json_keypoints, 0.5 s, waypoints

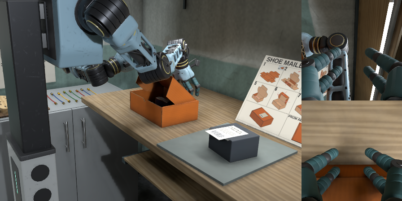R 582 19 959, 34 -1 -94, -2 -100 0, 43, tips 19 -29 131, 19 30 131, -19 29 131, -19 -30 131. L 366 40 1162, 94 -1 34, -34 1 94, 39, tips 19 29 131, 19 -26 131, -19 -25 131, -19 29 131. Base. Camera -339 -1060 1376, 53 79 -31, 83 -55 1
{"right": {"points": [541.1, 19.9, 1071.4, 583.0, 50.6, 958.8, 581.7, -12.1, 958.7], "thumb": [18.5, -29.4, 130.8], "index": [18.6, 29.6, 131.3], "middle": [-18.6, 29.3, 131.0], "ring": [-18.6, -29.7, 131.1]}, "left": {"points": [253.4, 41.2, 1121.2, 356.2, 40.0, 1189.7, 376.2, 39.4, 1134.5], "thumb": [18.6, 29.3, 130.8], "index": [18.6, -25.5, 131.0], "middle": [-18.6, -24.9, 130.8], "ring": [-18.6, 29.4, 131.4]}, "base": [0.0, 0.0, 0.000]}

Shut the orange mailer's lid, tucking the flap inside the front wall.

{"right": {"points": [541.5, 20.2, 1069.3, 582.7, 51.0, 956.4, 581.5, -11.8, 956.3], "index": [18.6, 29.2, 131.2], "middle": [-18.6, 30.3, 130.9], "ring": [-18.6, -29.2, 131.0]}, "left": {"points": [260.0, 41.4, 1112.6, 359.8, 40.0, 1187.2, 384.0, 39.6, 1124.4], "index": [18.6, -34.0, 131.2], "middle": [-18.6, -35.5, 131.0], "ring": [-18.6, 29.5, 131.4]}}
